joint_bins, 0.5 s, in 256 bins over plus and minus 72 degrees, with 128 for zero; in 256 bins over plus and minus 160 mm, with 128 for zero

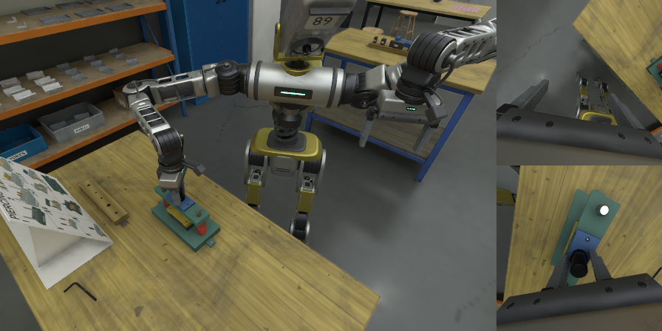R joints 73 68 -75 114 -96 92 128, 394 -301 134, 0 0 -100, 99 12 0, 39. L joints -21 133 49 107 133 -94 45, 354 238 389, 0 0 -100, 0 -100 0, 110. Torso joints 476. Base. Camera 916 4 776, -73 -13 -67, -19 98 1

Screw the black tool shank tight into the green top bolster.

128 128 127 128 127 127 23 90 128 128 128 129 128 129 128 255 130 128 128 128
